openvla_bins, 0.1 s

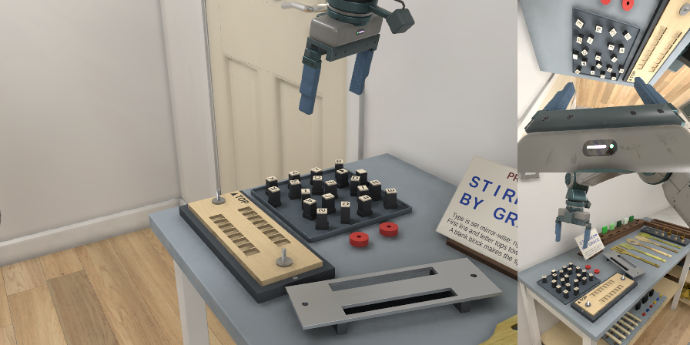R 112 -117 894, -11 83 55, -70 32 -63, 110. Base. Camera 440, -5 -92 -39

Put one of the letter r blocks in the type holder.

140 128 132 126 112 116 162 128 128 128
